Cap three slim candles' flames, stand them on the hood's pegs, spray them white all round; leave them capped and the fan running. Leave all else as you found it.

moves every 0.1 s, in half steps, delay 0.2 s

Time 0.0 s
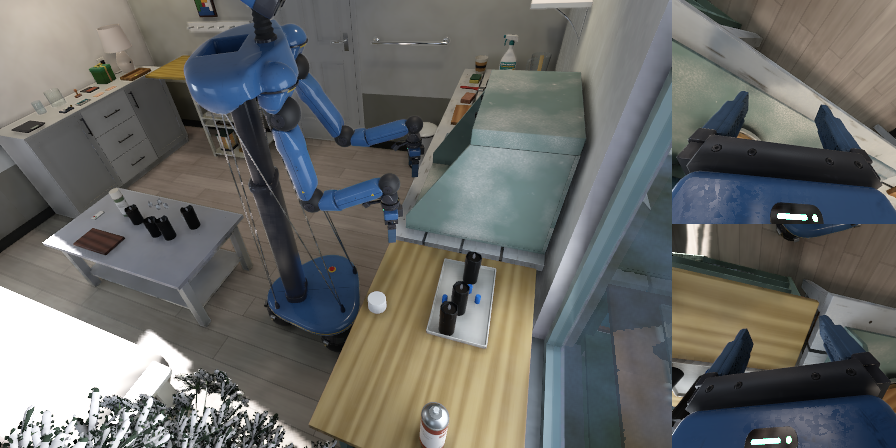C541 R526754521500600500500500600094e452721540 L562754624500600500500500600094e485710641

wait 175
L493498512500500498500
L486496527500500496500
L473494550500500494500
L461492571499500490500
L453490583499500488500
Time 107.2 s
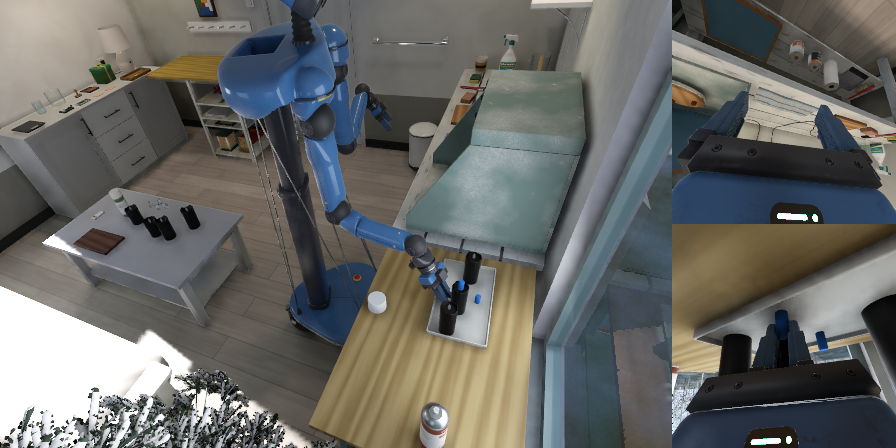C541 R567775452543583464564500577017e477721520 L543737707556582494510500600094e486721641

hold
hold
hold
R498488500
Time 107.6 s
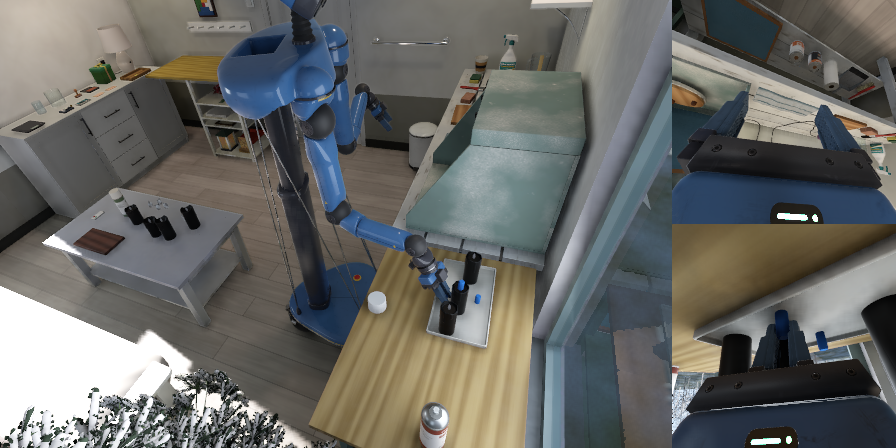C541 R567775452543583464564500577017e477721520 L543737707556582494510500600094e486721641

R496472501500502500500
R489450494500506500500
R475434486500512502500
R464428476500522502500
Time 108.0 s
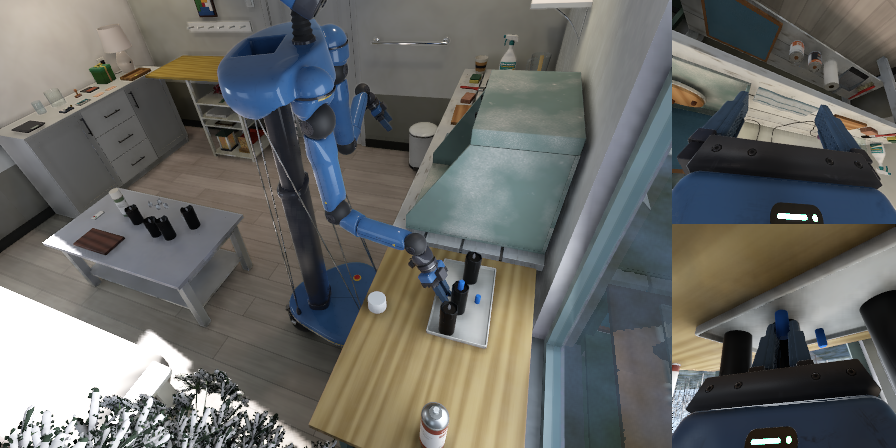C541 R567771452543583464564500576017e476721520 L543737707556582494510500600094e486721641

R458430466500532500500
R469426456500536500500
R484418452500534500500
R502418449500534500500
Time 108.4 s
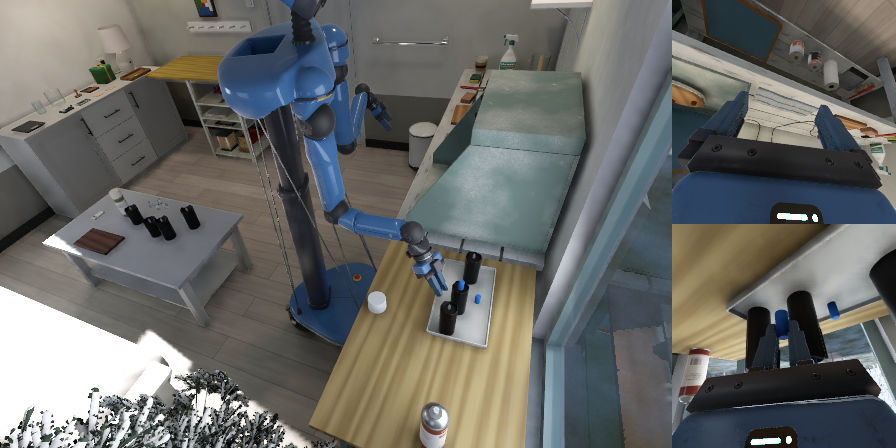C541 R559755446535583457578500563017e477721519 L543737707556582494510500600094e486721641

R515422445500534500500
R520440438500532500500
R518462434500528500500
R514484447500522500500
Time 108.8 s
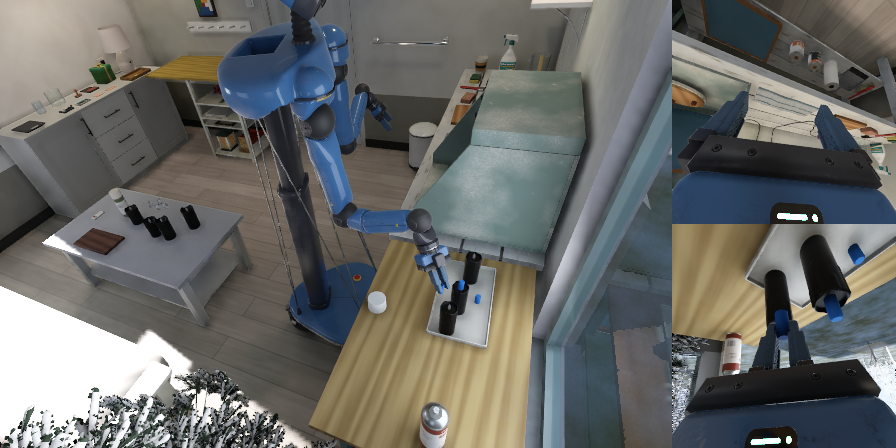C541 R560738434523583449591499541017e490718509 L543737707556582494510500600094e486721641

R506498465500514500500
R501502484
R499500496498500500500
hold
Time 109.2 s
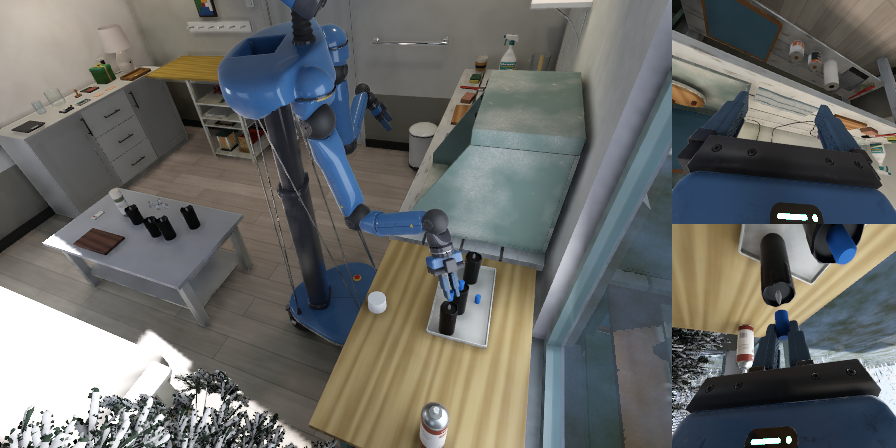C541 R562735424515583447596500527017e496716503 L543737707556582494510500600094e486721641

hold
hold
hold
hold
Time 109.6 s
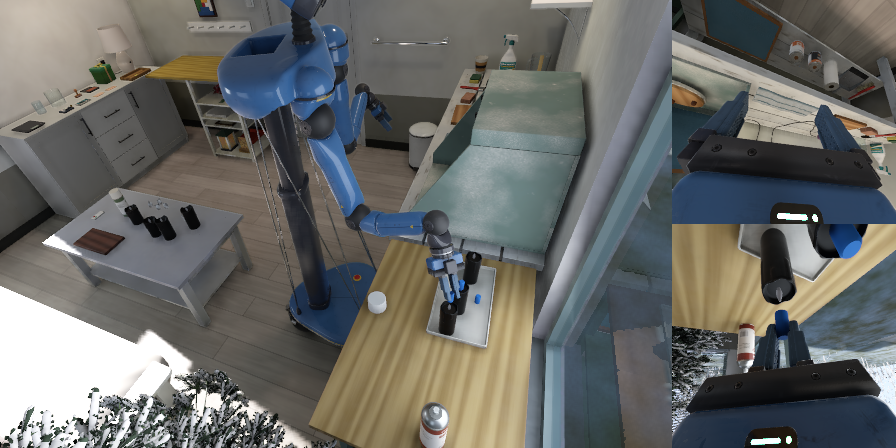C541 R562735424516583446596500528017e496716503 L543737707556582494510500600094e486721641

hold
hold
hold
hold
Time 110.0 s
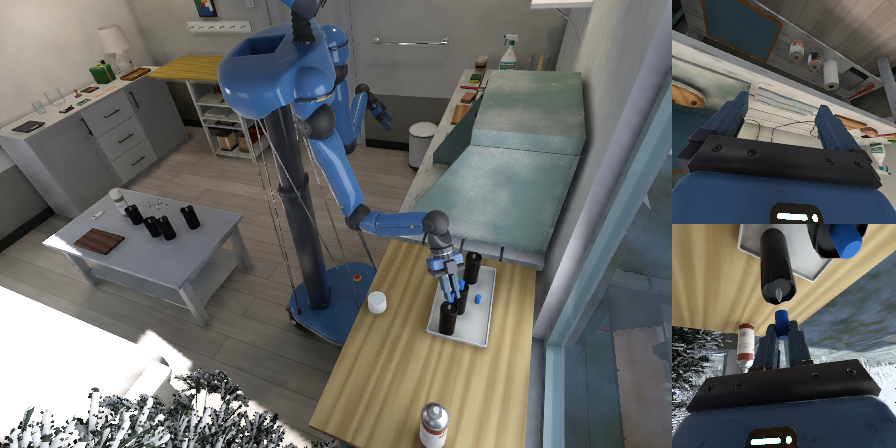C541 R562735424516583446596500528017e496716503 L543737707556582494510500600094e486721641

hold
hold
hold
hold
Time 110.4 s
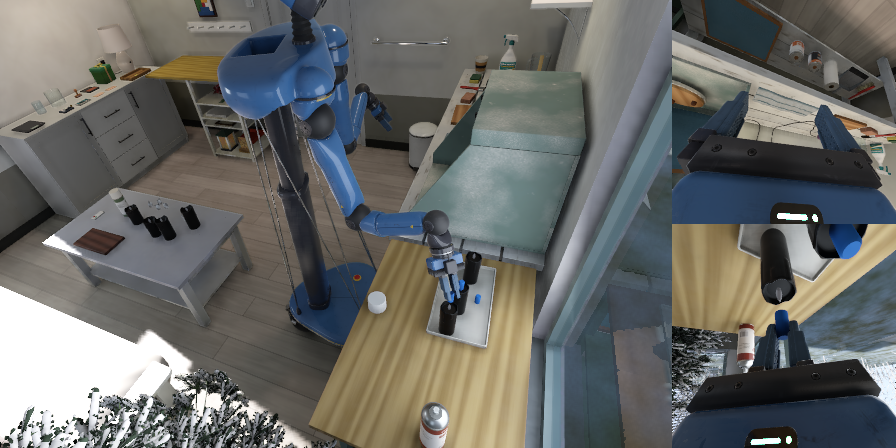C541 R562735424516583446596500528017e496716503 L543737707556582494510500600094e486721641

hold
hold
hold
hold
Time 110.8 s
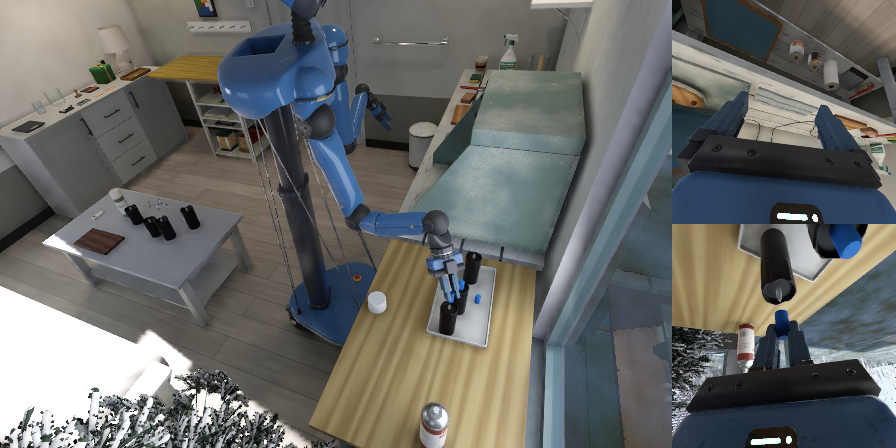C541 R562735424516583446596500528017e496716503 L543737707556582494510500600094e486721641

hold
hold
hold
hold
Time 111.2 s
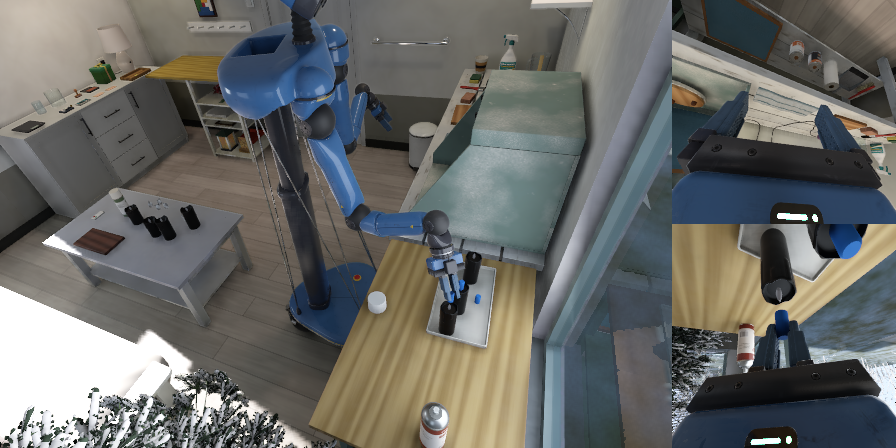C541 R562735424516583446596500528017e496716503 L543737707556582494510500600094e486721641

hold
hold
hold
hold
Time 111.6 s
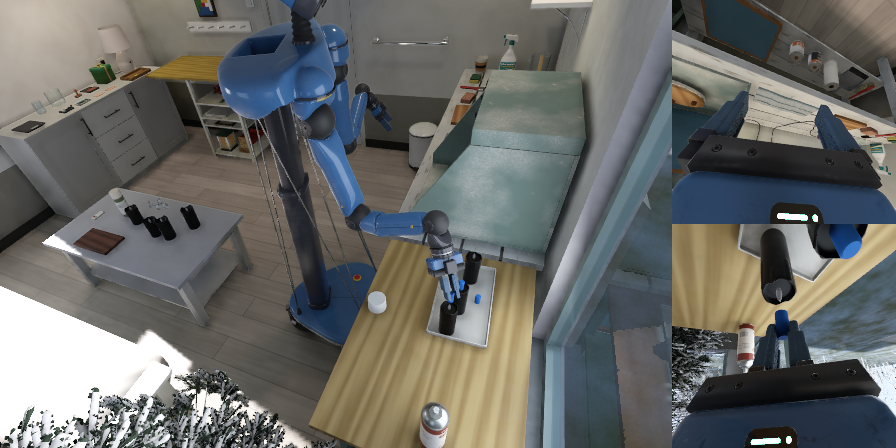C541 R562735424516583446596500528017e496716503 L543737707556582494510500600094e486721641

hold
hold
hold
hold
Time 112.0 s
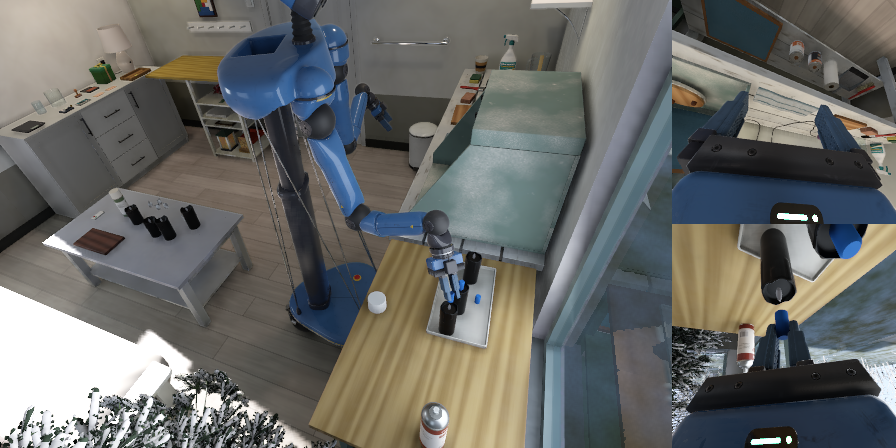C541 R562735424516583446596500528017e496716503 L543737707556582494510500600094e486721641

hold
hold
hold
hold
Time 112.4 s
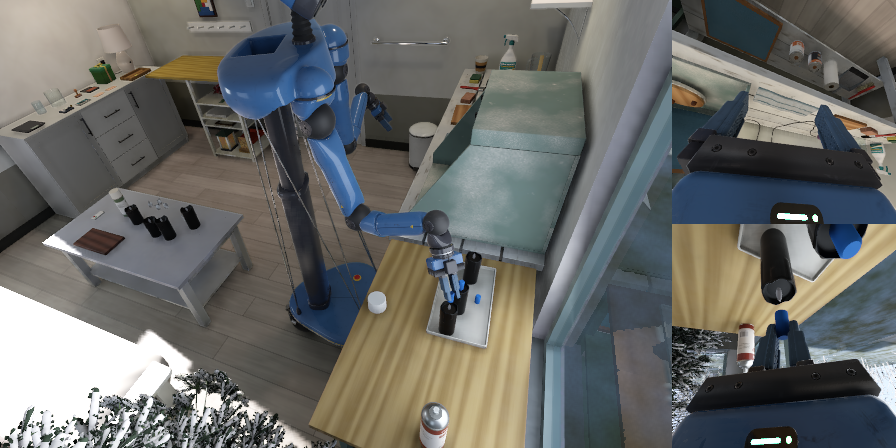C541 R562735424516583446596500528017e496716503 L543737707556582494510500600094e486721641

hold
hold
hold
hold
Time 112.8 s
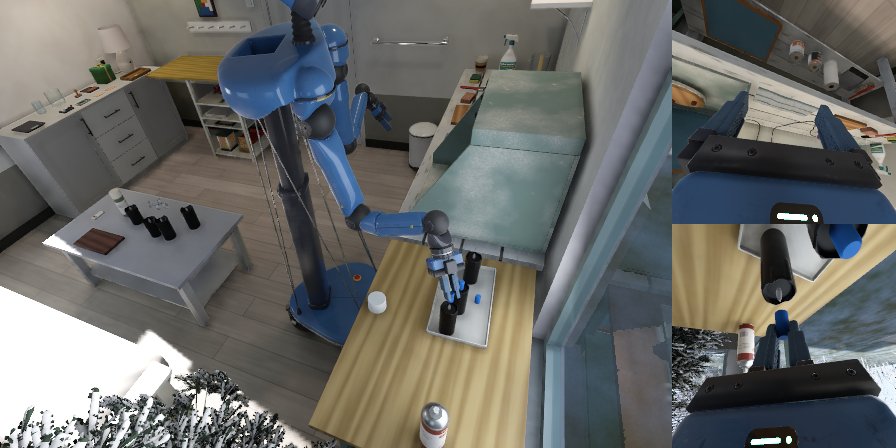C541 R562735424516583446596500528017e496716503 L543737707556582494510500600094e486721641

hold
R500514502
R500526502
R500530502
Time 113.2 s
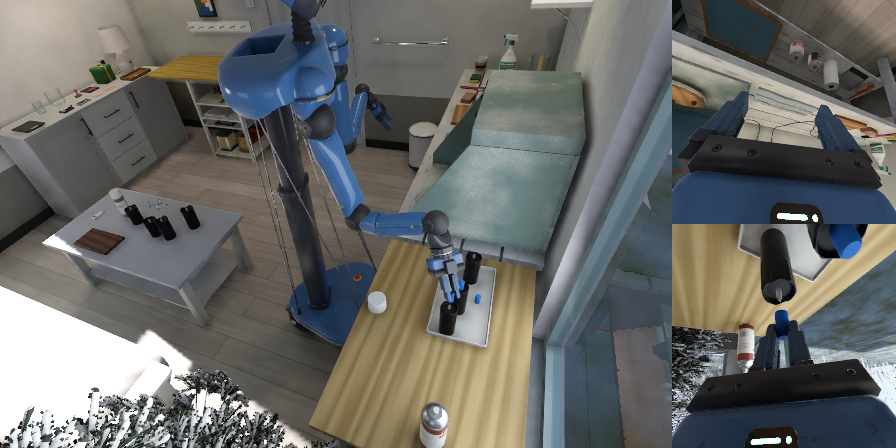C541 R562735424516583446596500528017e496716504 L543737707556582494510500600094e486721641

R500530500
R500528500
R500524500
R500522500
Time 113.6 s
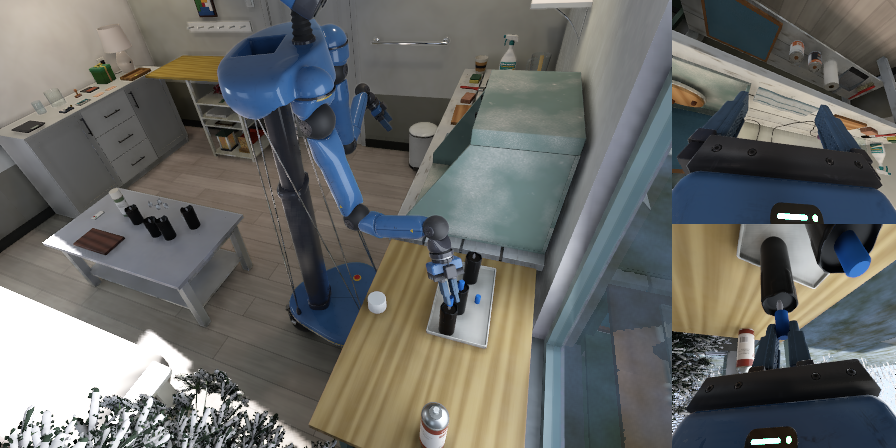C541 R562742424515583446596500528017e494717505 L543737707556582494510500600094e486721641

R498522500
R500518500
R500516500
R500516502
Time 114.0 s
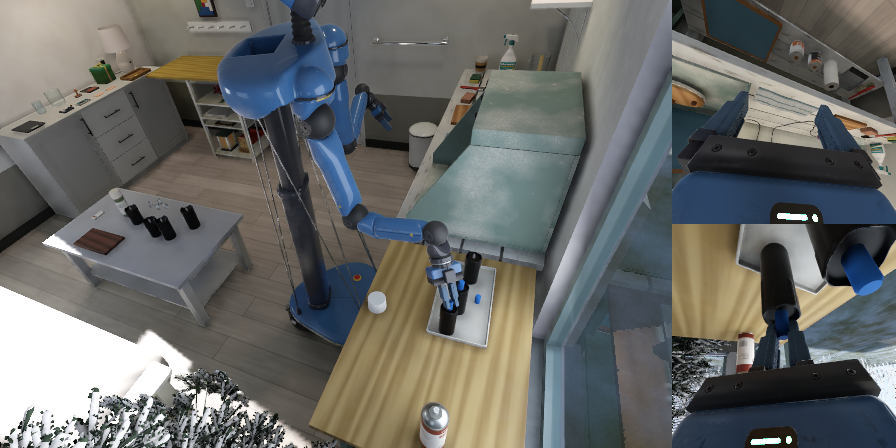C541 R562746424516582446596500528017e493717506 L543737707556582494510500600094e486721641

R500514500
R500508500
R500502500
R502494500
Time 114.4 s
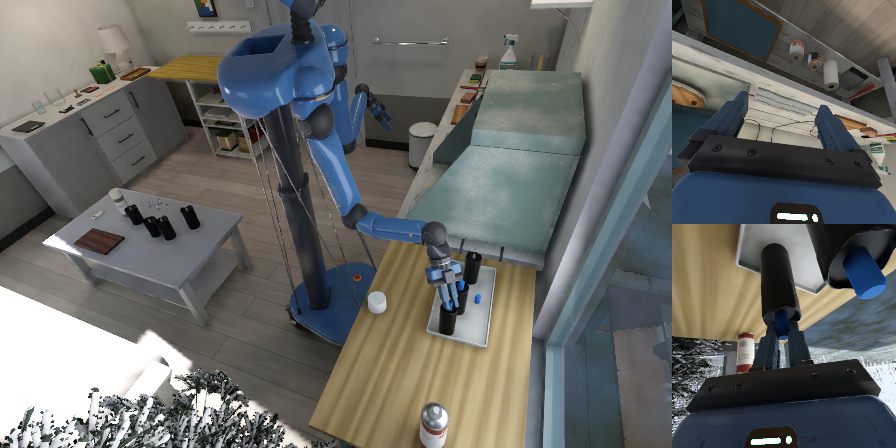C541 R562746424516582445596500528017e493717506 L543737707556582494510500600094e486721641

R500488500
hold
R498492500
hold
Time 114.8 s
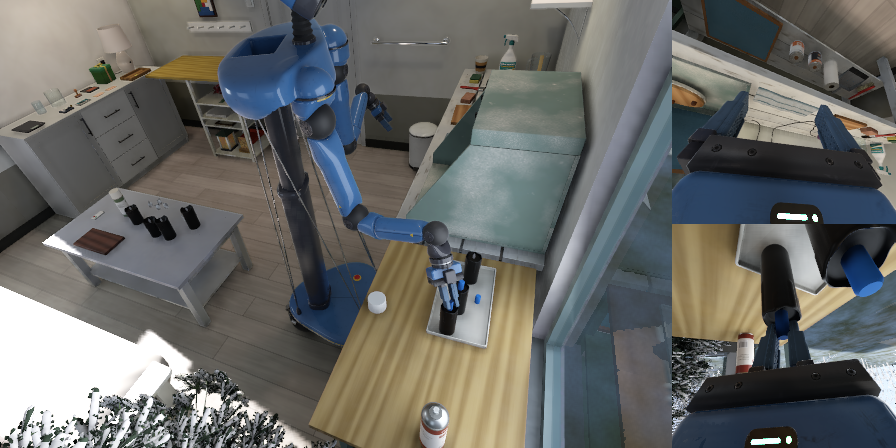C541 R562745424515583446596500528017e494717505 L543737707556583494510500600094e486721641

hold
hold
hold
hold
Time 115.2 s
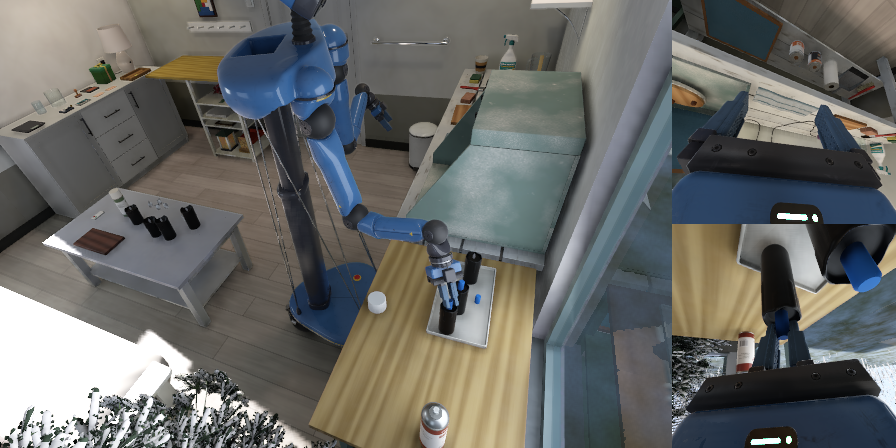C541 R562745424516583446596500528017e494717505 L543737707556582494510500600094e486721641

hold
hold
hold
hold
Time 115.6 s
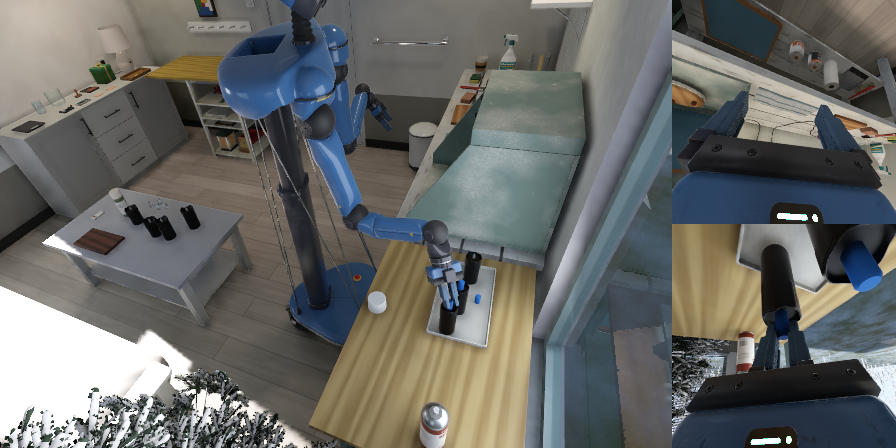C541 R562745424516583446596500528017e494717505 L543737707556582494510500600094e486721641

hold
hold
hold
hold
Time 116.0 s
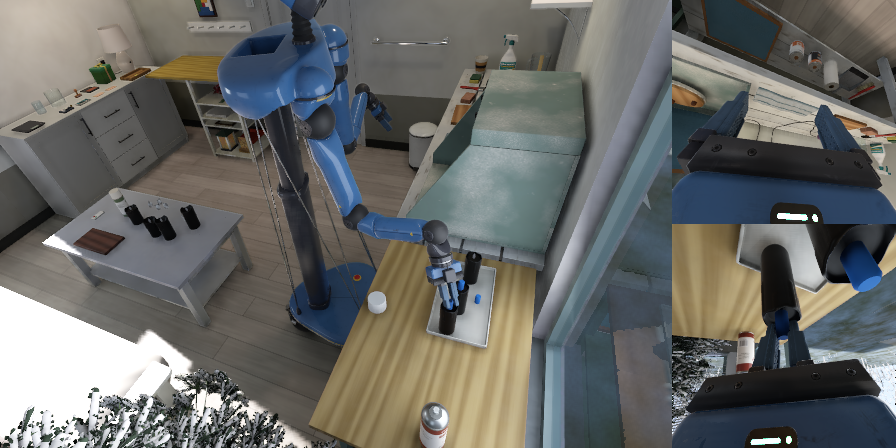C541 R562745424516583446596500528017e494717505 L543737707556582494510500600094e486721641

hold
hold
hold
hold
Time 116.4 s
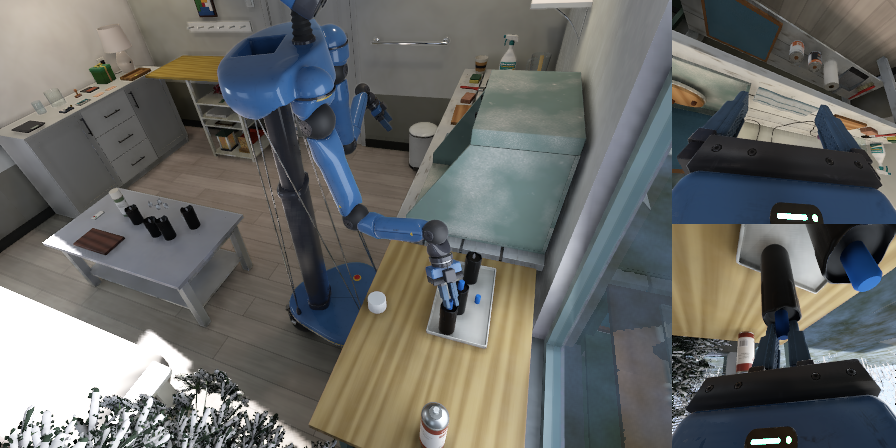C541 R562745424516583446596500528017e494717505 L543737707556582494510500600094e486721641

hold
hold
hold
hold
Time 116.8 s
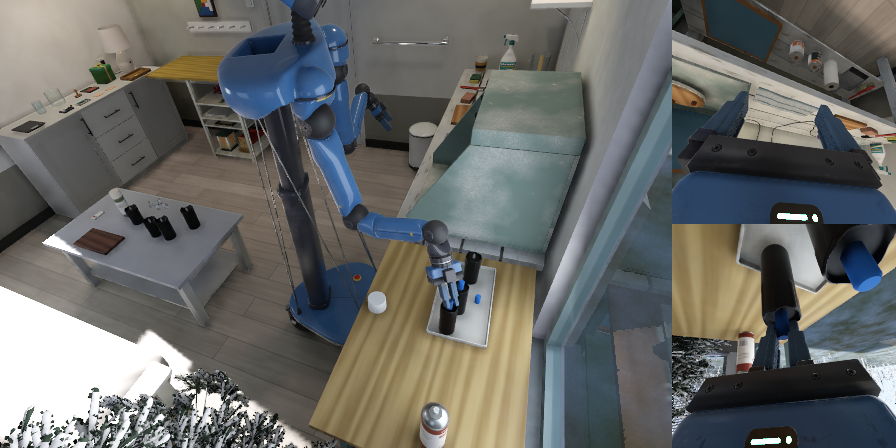C541 R562745424516583446596500528017e494717505 L543737707556582494510500600094e486721641

hold
hold
hold
hold
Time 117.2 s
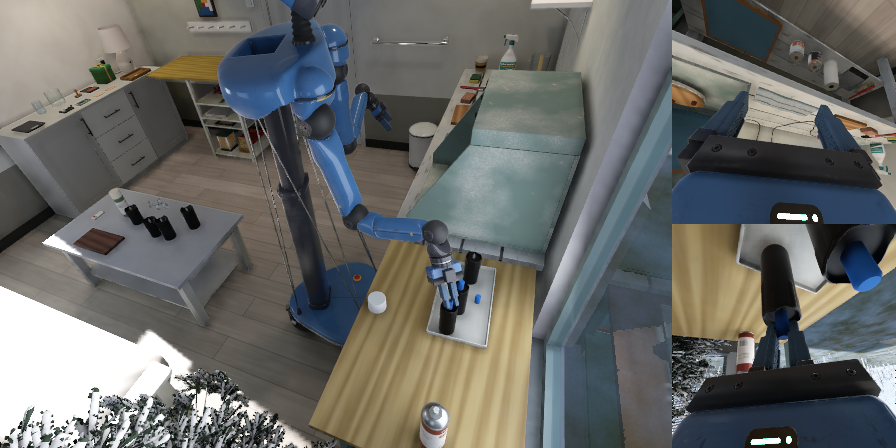C541 R562745424516583446596500528017e494717505 L543737707556582494510500600094e486721641

hold
hold
hold
hold
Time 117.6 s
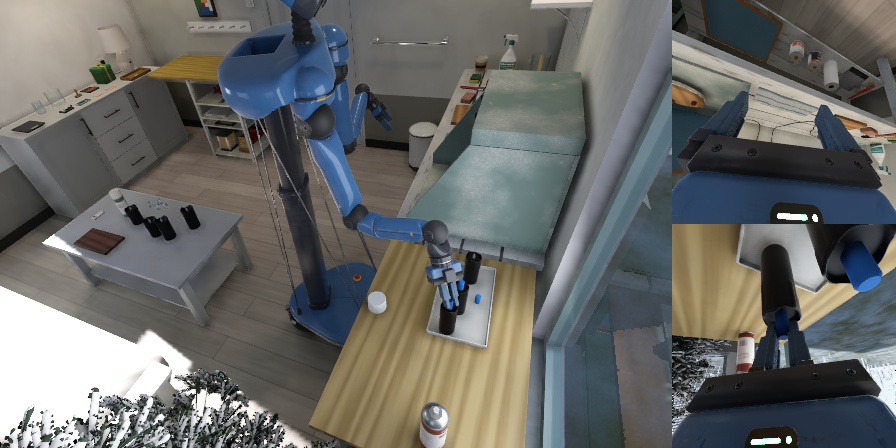C541 R562745424516583446596500528017e494717505 L543737707556582494510500600094e486721641

hold
hold
hold
hold
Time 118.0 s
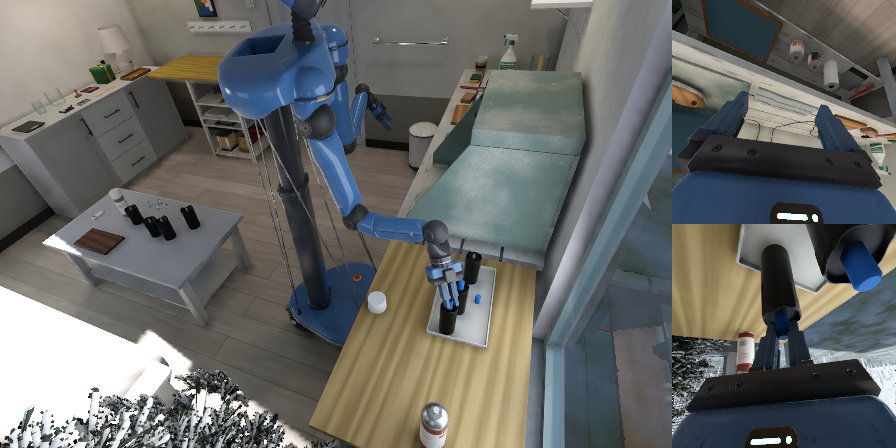C541 R562745424516583446596500528017e494717505 L543737707556582494510500600094e486721641

hold
hold
R500500500
R500510500
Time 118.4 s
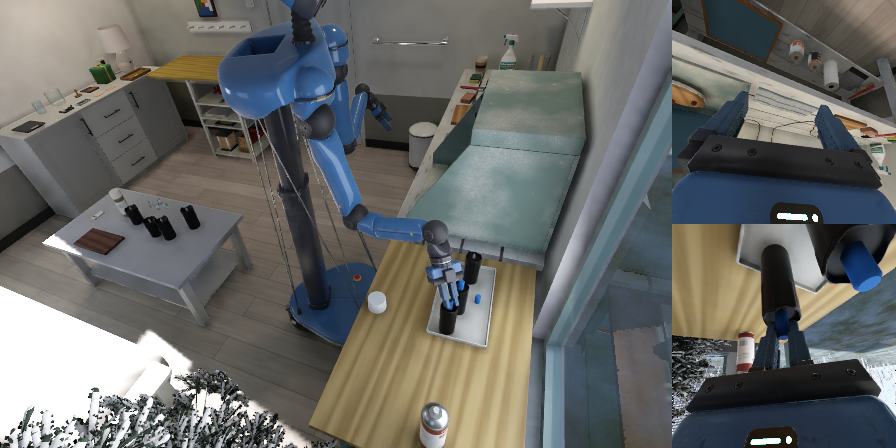C541 R562745424516583446596500528017e494717505 L543737707556582494510500600094e486721641

R500516500
hold
R500502502500500500514
hold
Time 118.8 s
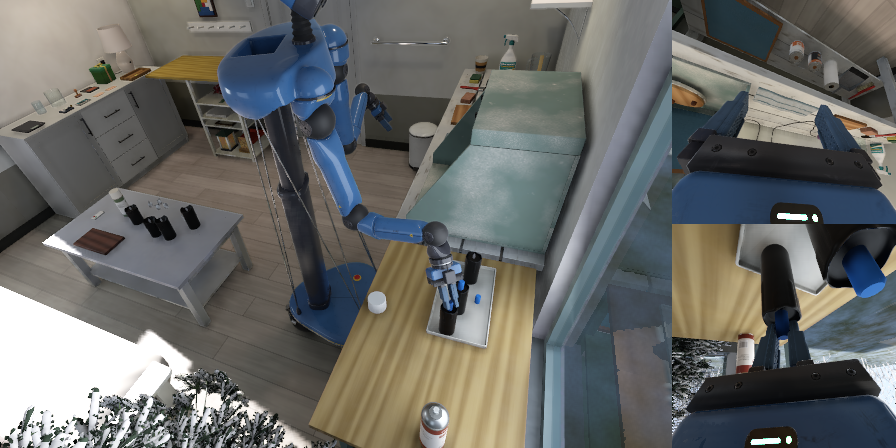C541 R562746424516583446596500528017e493717505 L543737707556582494510500600094e486721641

hold
R500500500
R498496500
R498484500
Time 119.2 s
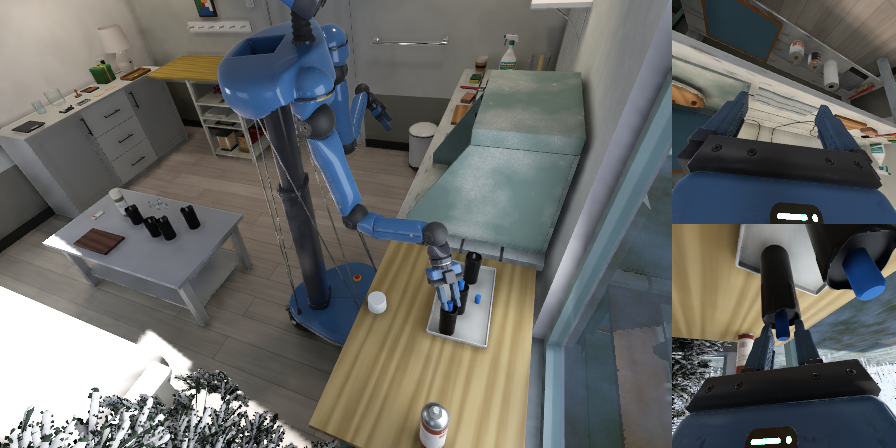C541 R563747424516583446596500528031e493717506 L543737707556582494510500600094e486721641

R502472502502502500500
R521464505504508501500
R540464510508516501500
R561478514512524500500
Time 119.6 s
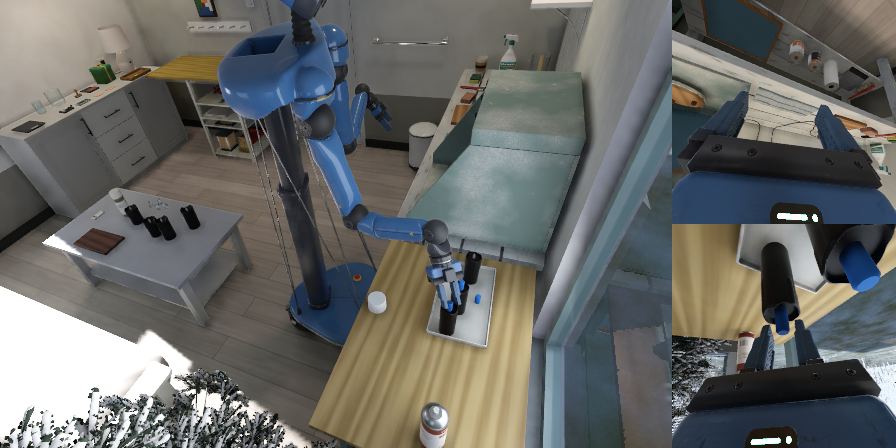C541 R563743425515583446596500527031e494717505 L543737707556582494510500600094e486721641

R577496522514530502500
R584510529516532499500
R583522535518532497500
R571536539518530497500
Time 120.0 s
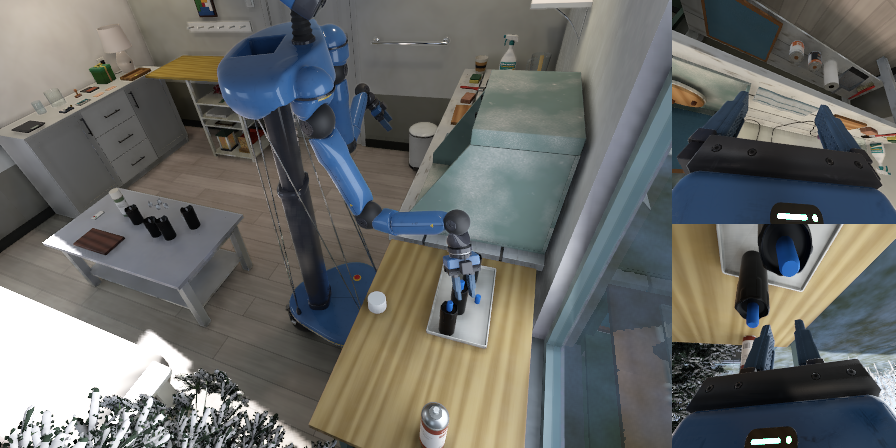C541 R578739429504588453600499507031e512708498 L543737707556582494510500600094e486721641

R560546543516530497500
R540556548516532497500
R524562551516532497500
R508566551514530498500
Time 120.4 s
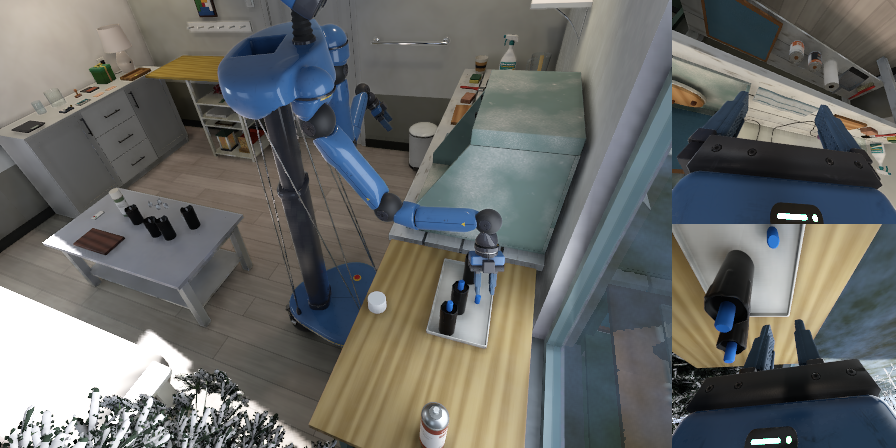C541 R592748438495593464598498482031e525698496 L543737707556582494510500600094e486721641

R498564549513528496500
R492550538510520496500
R492530526506512499500
R494514513504506499500
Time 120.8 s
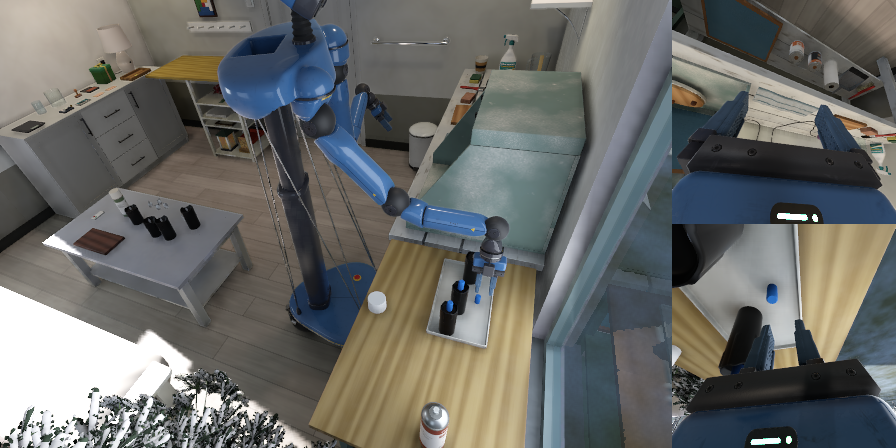C541 R594762448490596476592499461031e528697497 L543737707556583494510500600094e486721641

hold
hold
hold
hold
